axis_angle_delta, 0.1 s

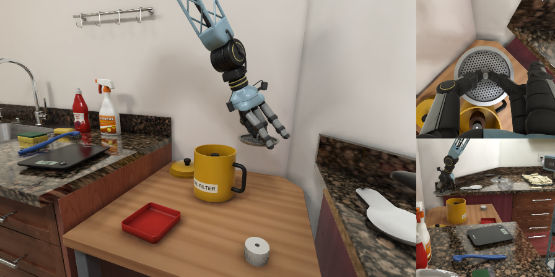R 598 -714 209, 13 -44 -89, -93 -37 5, 8, tips 0 -17 175, 30 102 174, 0 14 178, -30 95 176. Camera -112 -523 368, 97 -2 -25, -2 -100 3

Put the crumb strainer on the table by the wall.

position: 0.8 -2.9 -4.3; rotation: -0.23 -0.05 -0.97 3.5; gripper: 0.0; thumb: 0.0 0.9 -0.3; index: 0.0 0.7 -0.5; middle: 0.0 -1.4 -0.6; ring: 0.0 0.0 0.0
